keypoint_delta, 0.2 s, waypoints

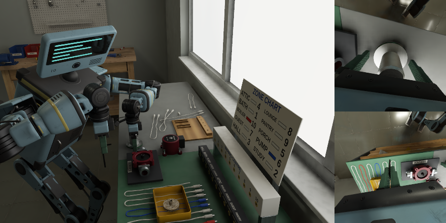R -246 512 852, 0 100 0, -25 0 97, 4. L -198 721 1252, 0 100 0, -15 0 99, 110. Base. Camera 737, -1 40 92, 100 4 0

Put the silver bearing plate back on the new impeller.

R500500500499500505501500496 L500500500505500465495500535 B500500500
